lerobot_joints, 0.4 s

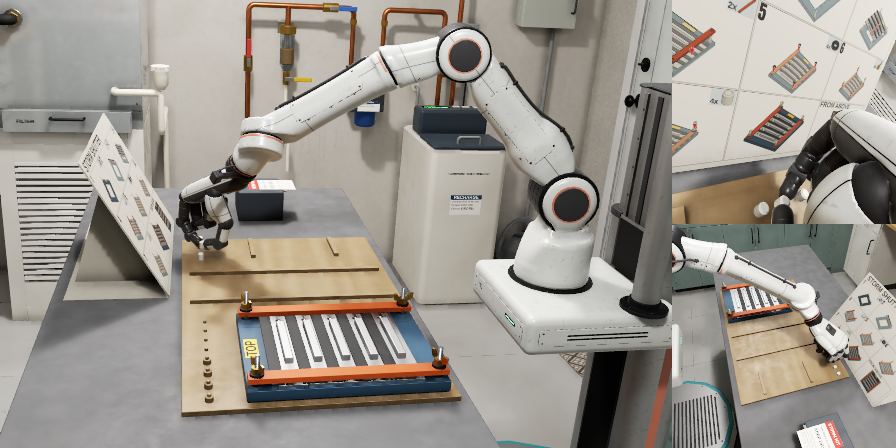R joints 10 35 88 -50 37 55, 763 -186 27, 1 0 -100, 71 -71 1, 0, tips 24 51 154, 26 80 156, 10 63 89, -14 59 80, -31 59 73. Torso joints 475. Base. Camera 796 1361 645, -19 -92 -34, -98 18 5
{"j1.pos": 10.1, "j2.pos": 34.5, "j3.pos": 87.8, "j4.pos": -50.2, "j5.pos": 37.4, "j6.pos": 55.5, "grip.pos": 0, "thumb_x.pos": 24.1, "thumb_y.pos": 51.4, "thumb_z.pos": 153.8, "index_x.pos": 25.9, "index_y.pos": 80.2, "index_z.pos": 156.0, "middle_x.pos": 9.5, "middle_y.pos": 63.1, "middle_z.pos": 89.4, "ring_x.pos": -14.1, "ring_y.pos": 59.1, "ring_z.pos": 80.3, "little_x.pos": -31.0, "little_y.pos": 59.3, "little_z.pos": 72.6, "t1.pos": 475.0, "forward.pos": 0.0, "left.pos": 0.0, "turn_left.pos": 0.0}

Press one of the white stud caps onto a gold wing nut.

{"j1.pos": 1.3, "j2.pos": 28.6, "j3.pos": 93.8, "j4.pos": -55.0, "j5.pos": 43.4, "j6.pos": 63.4, "grip.pos": 0, "thumb_x.pos": 25.4, "thumb_y.pos": 56.9, "thumb_z.pos": 151.1, "index_x.pos": 27.2, "index_y.pos": 74.4, "index_z.pos": 153.3, "middle_x.pos": 9.5, "middle_y.pos": 64.3, "middle_z.pos": 88.9, "ring_x.pos": -15.1, "ring_y.pos": 61.1, "ring_z.pos": 79.3, "little_x.pos": -30.1, "little_y.pos": 58.8, "little_z.pos": 72.8, "t1.pos": 475.0, "forward.pos": 0.0, "left.pos": 0.0, "turn_left.pos": 0.0}
